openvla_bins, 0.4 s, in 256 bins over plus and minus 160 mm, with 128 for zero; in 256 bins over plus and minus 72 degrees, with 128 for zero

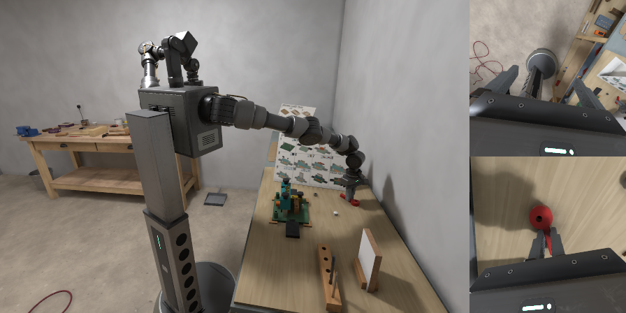R 578 207 1162, 5 93 37, -92 19 -35, 13. L -242 -341 1426, 6 92 38, 99 -1 -12, 110. Base. Camera 691, -5 -93 -37

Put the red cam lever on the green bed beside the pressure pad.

106 87 103 126 104 118 0 128 128 128 128 128 128 255 128 128 128
